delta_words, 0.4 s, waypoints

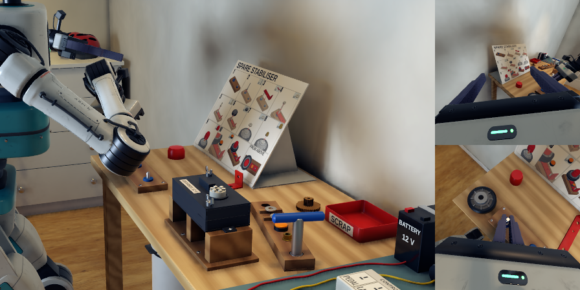R -215 491 1632, 25 86 45, 87 0 -49, 9. L -335 289 1979, 93 17 -34, -29 -24 -93, 128. Base. Camera 560, 0 28 96, 100 -2 0

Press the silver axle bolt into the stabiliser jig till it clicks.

R down 3 near 1 tipnear 1 close 9 L right 1 down 1 away 1 tipaway 0 B500500500
